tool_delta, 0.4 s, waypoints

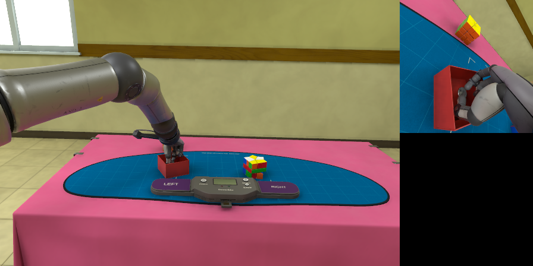R -82 412 889, 0 100 -1, 30 1 95, 7, tips 15 26 90, 15 53 91, 5 37 54, -9 35 48. Camera 444, 1 32 95, 100 -2 0

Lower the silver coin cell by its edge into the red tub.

R500500527500500500493t500503499i500497499m500500500r500500500
